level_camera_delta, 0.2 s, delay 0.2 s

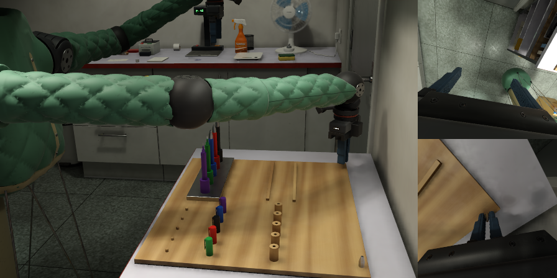R 363 516 1243, 0 100 0, 63 0 78, 10. L 19 236 1813, 0 100 0, -18 0 -98, 110. Base. Camera 555, -1 34 94, 100 4 0

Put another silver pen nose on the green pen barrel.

R423433478500459500490 L499498499500500500500 B500500500
